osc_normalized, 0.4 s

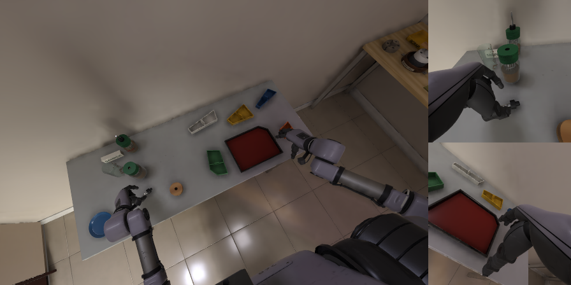R 315 -443 147, 0 0 -100, 100 0 0, 96, tips 15 -12 123, 26 105 124, 5 106 125, -16 106 122, -40 102 103. L 419 258 77, 13 -35 -93, -87 -48 6, 27, tips 15 -16 124, 23 -74 126, 5 -43 74, -11 -40 66, -27 -37 59. Base. Camera 211 -24 895, 33 -16 -93, -43 -90 0

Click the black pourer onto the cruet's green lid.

[0.000, 0.000, 0.000, 0.000, 0.000, 0.000, -1.00, 0.000, 0.000, 0.000, 0.000, 0.000, 0.000, 0.000, 0.000, 0.000, 0.000, 0.000, 0.000, 0.000, 0.000, 0.000, -0.007, -0.012, -0.027, -0.011, 0.013, 0.008, 0.47, 0.000, 0.000, 0.000, 0.000, 0.000, 0.000, 0.000, 0.000, 0.000, 0.000, 0.000, 0.000, 0.000, 0.000, 0.000, 0.000, 0.000, 0.000]
